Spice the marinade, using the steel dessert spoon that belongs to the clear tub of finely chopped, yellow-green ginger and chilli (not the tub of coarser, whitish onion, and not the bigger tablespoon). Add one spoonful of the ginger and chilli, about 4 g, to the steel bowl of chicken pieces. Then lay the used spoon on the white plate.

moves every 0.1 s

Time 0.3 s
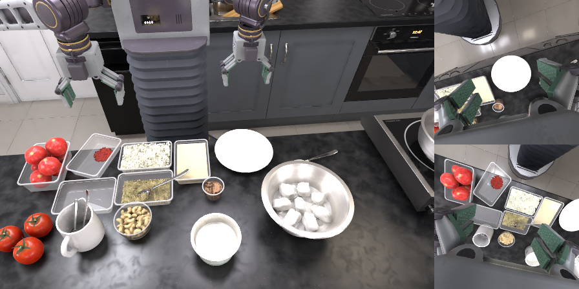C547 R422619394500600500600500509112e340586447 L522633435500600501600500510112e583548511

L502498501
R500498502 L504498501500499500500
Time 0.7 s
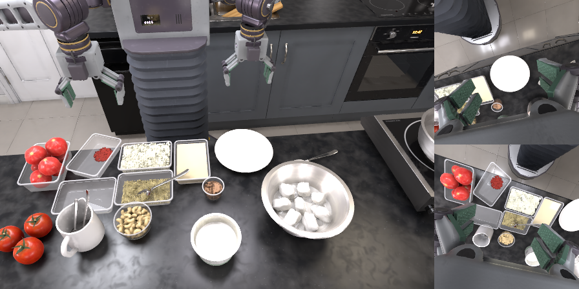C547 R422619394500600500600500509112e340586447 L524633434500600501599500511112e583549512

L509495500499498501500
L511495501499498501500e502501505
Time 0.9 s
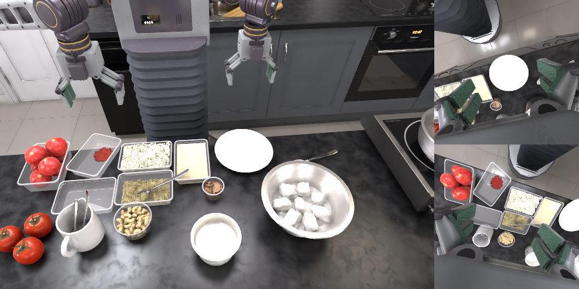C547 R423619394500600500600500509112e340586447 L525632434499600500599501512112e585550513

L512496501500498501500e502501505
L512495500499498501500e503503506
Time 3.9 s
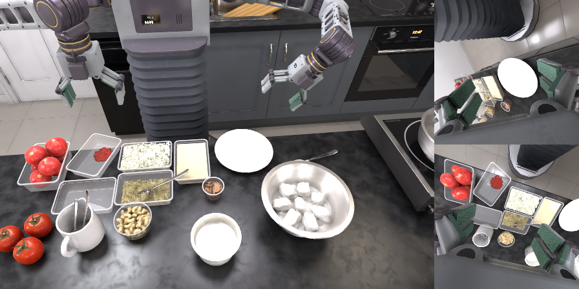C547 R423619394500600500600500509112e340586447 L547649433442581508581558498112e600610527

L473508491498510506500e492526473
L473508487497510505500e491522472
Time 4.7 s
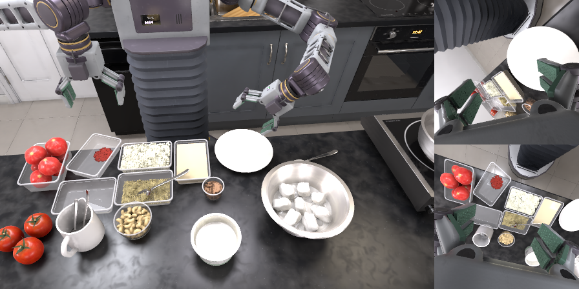C547 R423619394500600500600500509112e340586447 L524657418439577518572563471112e591624503

L469504481495508498500e484503467
L469503481495508497500e483501467
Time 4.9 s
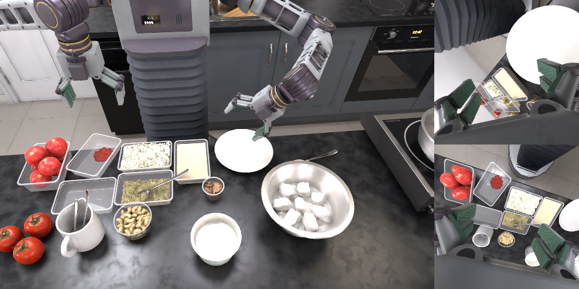C547 R423619394500600500600500509112e340586447 L517659413441578519570562464112e588625496

L469501482494509497500e482498467
L470502483494509496500e481497469
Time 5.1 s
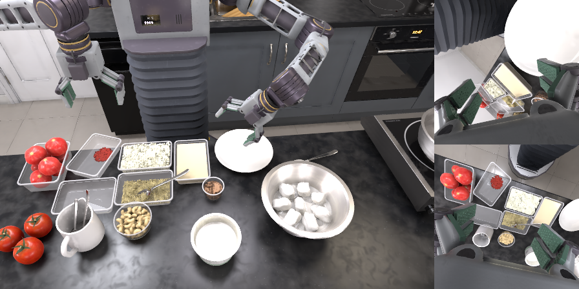C547 R423619394500600500600500509112e340586447 L511660409444580520569559457112e584624489

L471500484494508496500e481494470
L472499485495508495500e480492470
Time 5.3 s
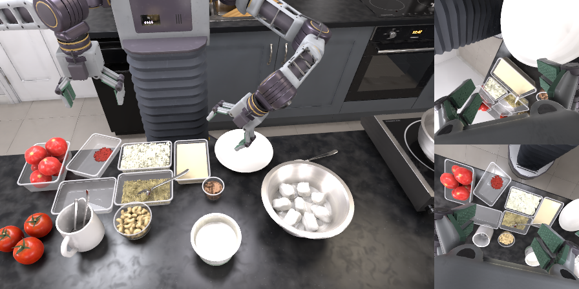C547 R423619394500600500600500509112e340586447 L504660405448583521567555450112e580623483

L473499486495509495500e480490471
L474498487494509495500e480489473
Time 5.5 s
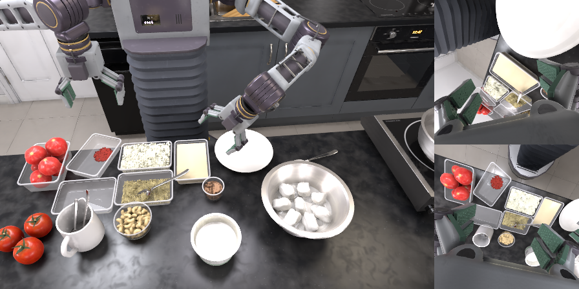C547 R422619394500600500600500509112e340586447 L499660402453585521566551444112e576621477

L476497487494508494500e480488475
L478497488494508493500e479488476
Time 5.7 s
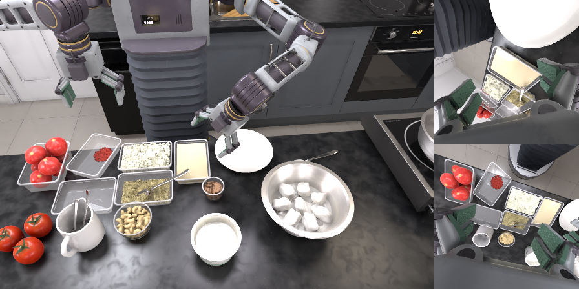C547 R422619394500600500600500509112e340586447 L494660399458588521564545438112e572618472

L479496489494508493500e479486477
L481496489494507493500e480484479
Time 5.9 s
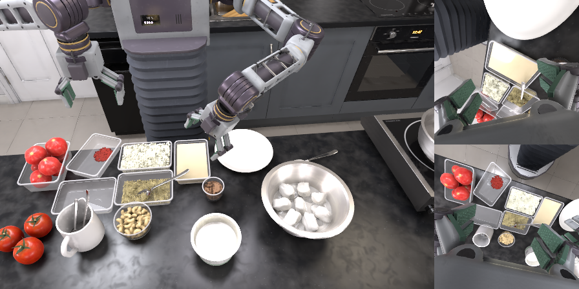C547 R422619394500600500600500509112e340586447 L489660396464591519562539432112e568615468

L482496489494507493500e480485481
L484495490494507493500e480485482
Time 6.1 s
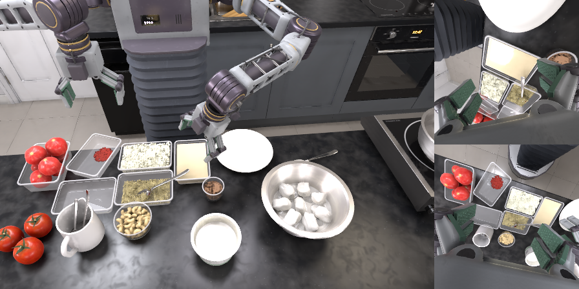C547 R422619394500600500600500509112e340586447 L485660394469594517560533427112e564612464

L486494491494506494500e481487484
L488494491495506494500e482486486
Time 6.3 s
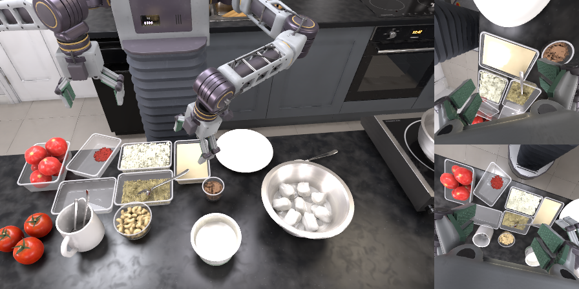C547 R422619394500600500600500509112e340586447 L482659392475596515558527423112e561609461

L489494491495506493500e481486487
L490495492495505493500e482487488
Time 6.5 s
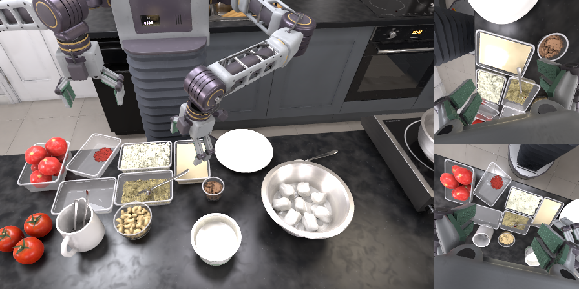C547 R422619394500600500600500509112e340586447 L479658389480597513555522420112e557606458

L491494492495505494500e484485490
L492495493495505494500e484489491
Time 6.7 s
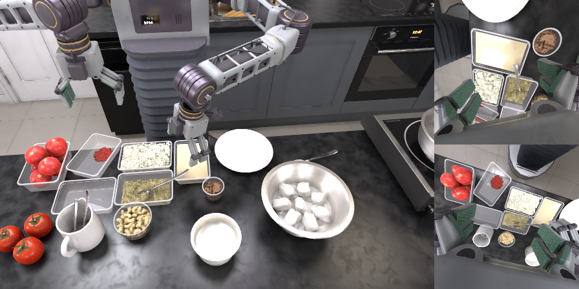C547 R422620394500600500600500509112e340586447 L477657387485598510553517417112e554602456

L493492493495504495500e485489491
L494494495496503495500e485489492
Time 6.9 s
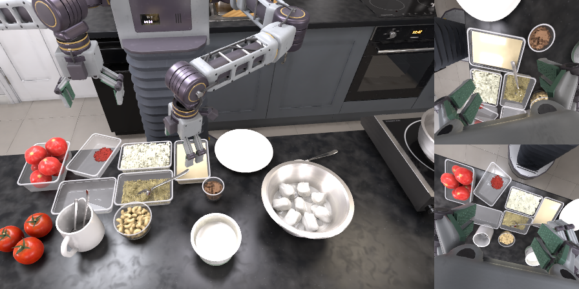C547 R422619394500600500600500509112e340586447 L476655385489599507551511415112e552599455

L496497496497503495500e487493493
L496491494496503496500e488490494
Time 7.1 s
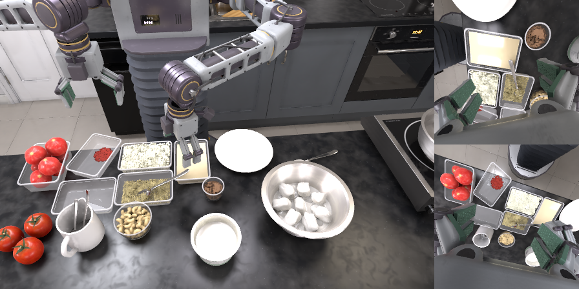C547 R422619394500600500600500509112e340585447 L474654384493600505549507413112e549597454

L498497497497503496500e490494496
L498494497498502497500
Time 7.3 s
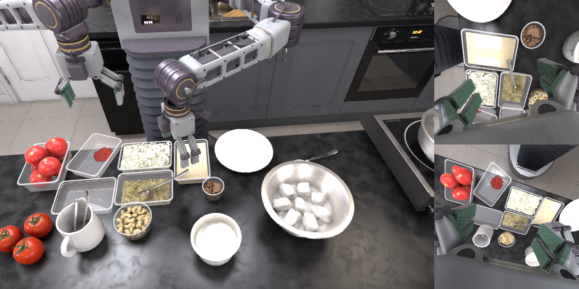C547 R422619394500600500600500509112e340586447 L474654383496600503547504412112e548596453

L499496498498501497500
L499496498498501498500
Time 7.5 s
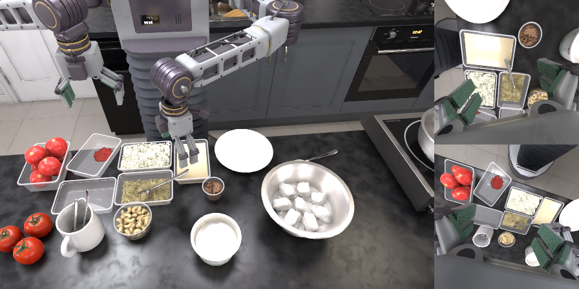C547 R422619394500600500600500509112e340586447 L474654382499600502547502412112e546595453

L499496499
L499497500499501499500
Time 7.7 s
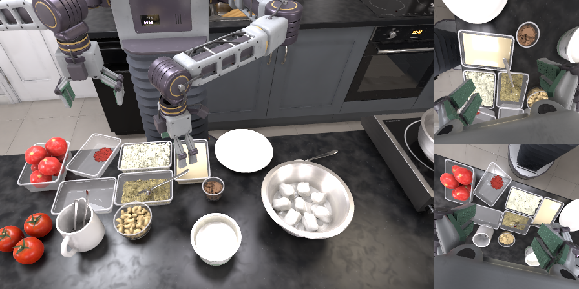C547 R422619394500600500600500509112e340586447 L473653381499600501546501411112e546594452

L500498501
hold
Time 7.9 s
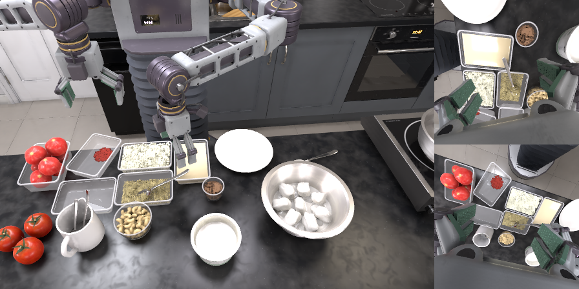C547 R422619394500600500600500509112e340586447 L473653381500600500545500411112e545594452

hold
hold
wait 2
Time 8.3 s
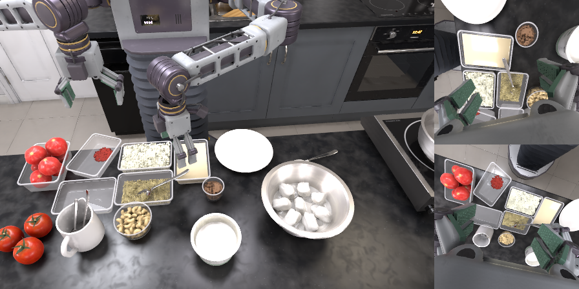C547 R422619394500600500600500509112e340586447 L473653381500600500546500411112e545594452

L501498503
L501497503
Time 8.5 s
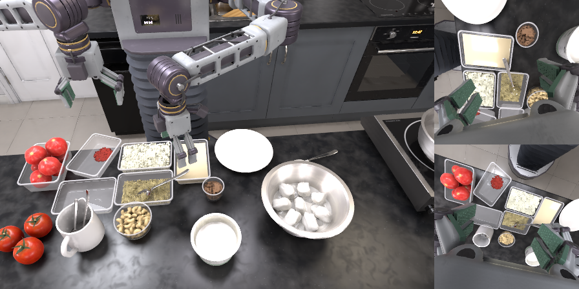C547 R422619394500600500600500509112e340586447 L473653382500600500546500411112e546594452

hold
hold
hold
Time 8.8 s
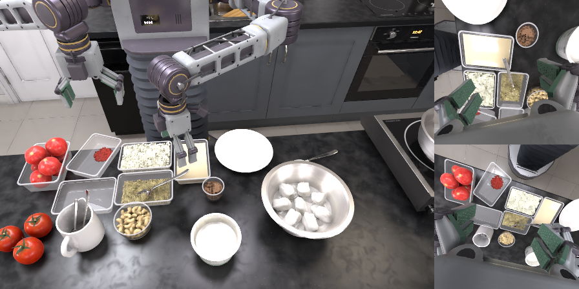C547 R422619394500600500600500509112e340586447 L473653382500600500546500411112e546594452

L501505502500500500460
L501513502500500500460
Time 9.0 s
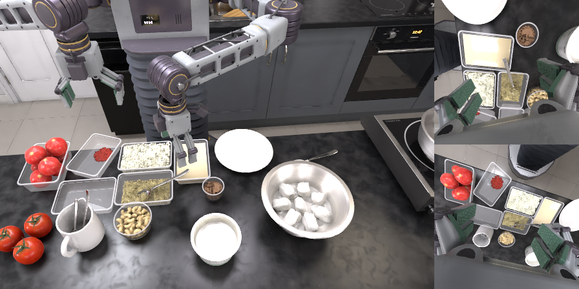C547 R422619394500600500600500509112e340586447 L473653382500600500546500411112e546594452

L502523502500500500460e498510499
L503530502500499500460e498511499
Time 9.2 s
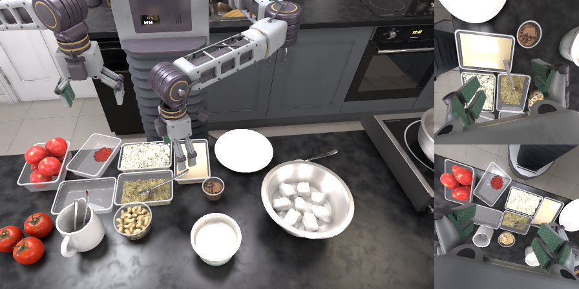C547 R422619394500600500600500509112e340586447 L473658382500600500545500411088e546596452

L503534503500499500460
L503535503500500500468
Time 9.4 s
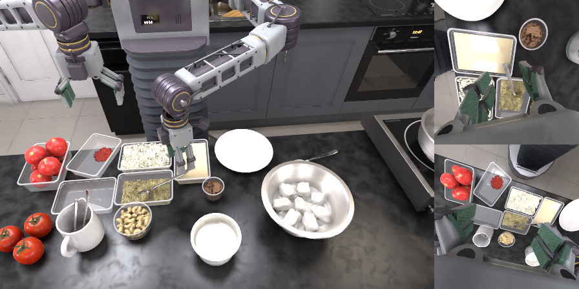C547 R422619394500600500600500509112e340586447 L474666382500600501546500411050e546599452

L502530502
L501525502
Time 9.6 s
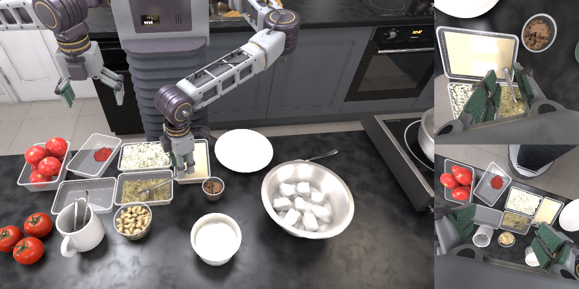C547 R422619394500600500600500509112e340586447 L475673382500600501546500411035e546603453

L500518502
L501513502
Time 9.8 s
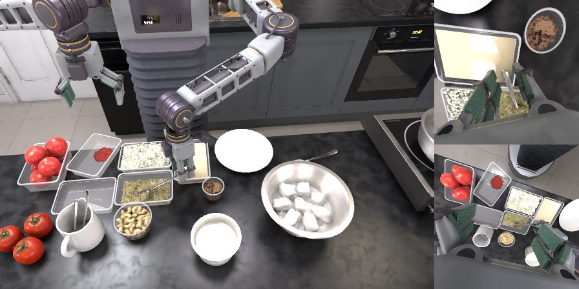C547 R422619394500600500600500509112e340586447 L474678383500600501546500411035e546605453

L501507501
hold
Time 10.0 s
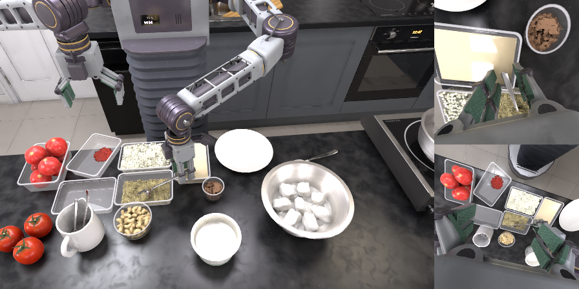C547 R422619394500600500600500509112e340586447 L474679383500600500546500411035e546606453

hold
hold
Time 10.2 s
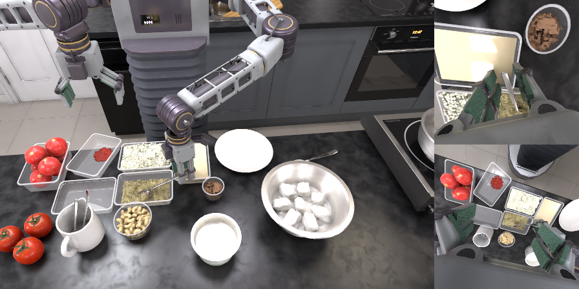C547 R422619394500600500600500509112e340586447 L474680383500600500546500411035e546606453

L501499502500499500490
L501497502500499500490
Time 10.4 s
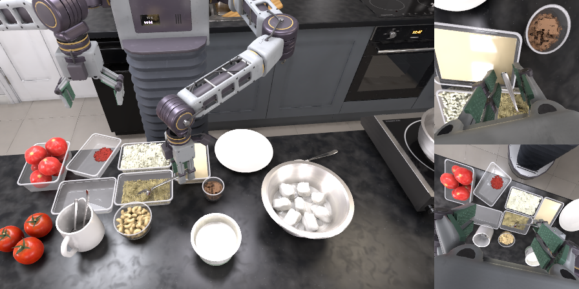C547 R422619394500600500600500509112e340586447 L474679383500600500546500411030e546606453

L501497501500500500490
L500498501500500500474
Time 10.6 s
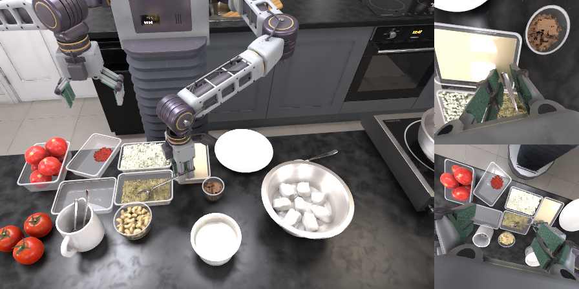C547 R422619394500600500600500509112e340586447 L475679383500600500546500411023e546606453

hold
L500498502499500500500
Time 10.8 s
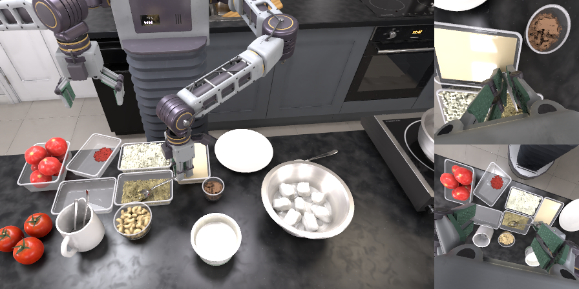C547 R422619394500600500600500509112e340586447 L474679383500600500546500411011e546606453

L500497501497502498500e498495499
L499496501495503496500
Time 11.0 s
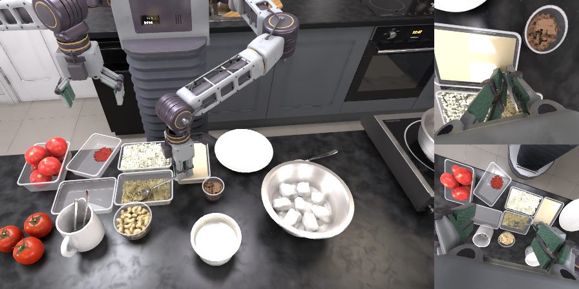C547 R422619394500600500600500509112e340586447 L474679383502600497545497411011e546605453

L498494501492505493500
L497492500490506490500
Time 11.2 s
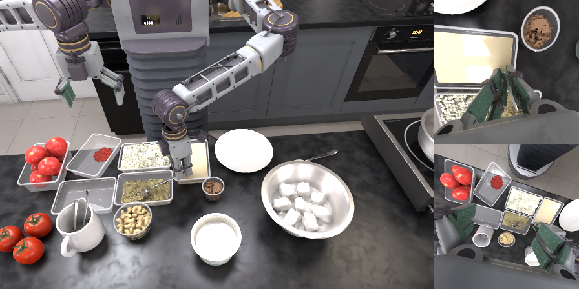C547 R422619394500600500600500509112e340586447 L474678382508599491541488409011e546603452

L496492501488507489500
L496492501488507490500
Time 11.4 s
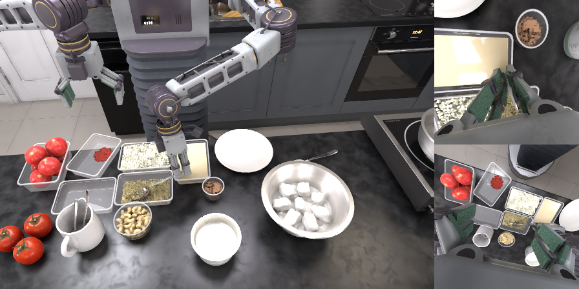C547 R422619394500600500600500509112e340586447 L473677382515597481535477409011e544600452

L496494502490508492500
L495496504492508493500
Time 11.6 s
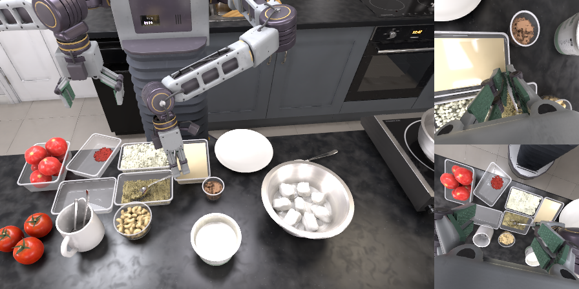C547 R422619394500600500600500509112e340586447 L472676383519595474528469409011e544598452

L494497506494508496500
L494498507496508498500
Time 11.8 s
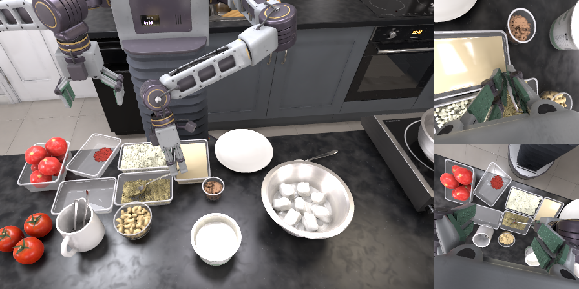C547 R422619394500600500600500509112e340586447 L470675384520593468522465409011e544598451

L495498507497507499500
L494498508498506499500
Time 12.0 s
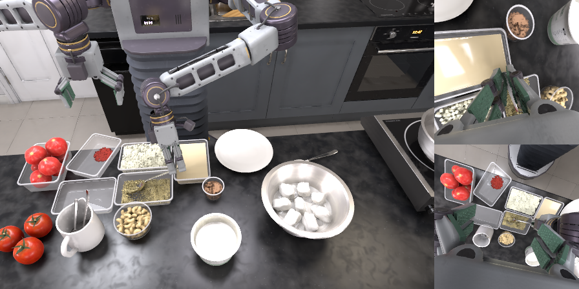C547 R422619394500600500600500509112e340586447 L469675385519592466517463409011e544597452

L495498507500505501500
L496499505504503503500e501501500
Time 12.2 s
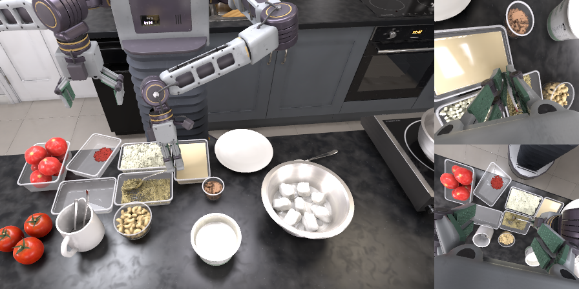C547 R422619394500600500600500509112e340586447 L468675386517593466514464408011e545597452

L499499502509500506500e501501500
L501498500512497508500
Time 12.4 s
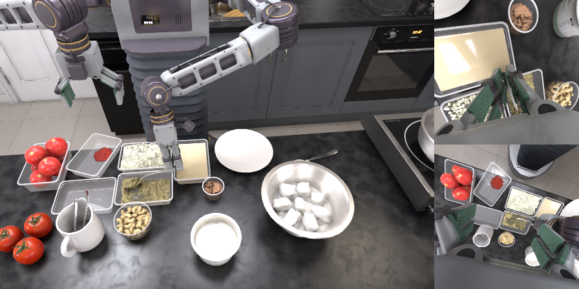C547 R422619394500600500600500509112e340586447 L468675386513596473516471406011e545597452

L503499500514496509500
L503499500515496509500
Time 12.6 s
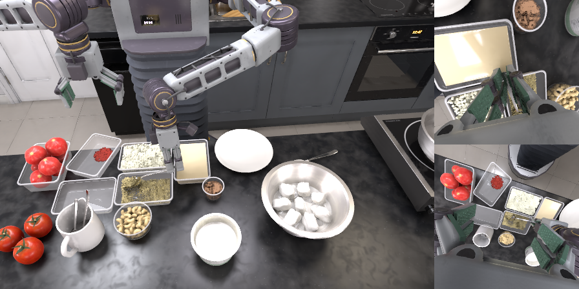C547 R422619394500600500600500509112e340586447 L468676386507599484521483404011e545599452

L504499499514496511500
L504498498512496512500
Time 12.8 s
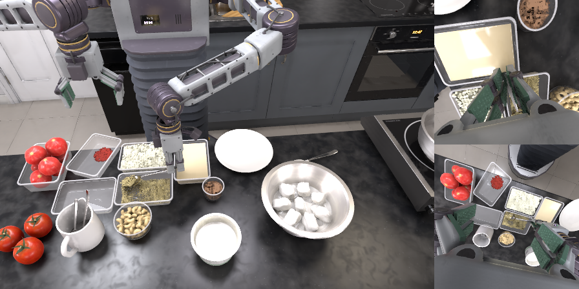C547 R422619394500600500600500509112e340586447 L469676385499600495525495403011e546601452

L507498498511497514500
L507498498509497515500
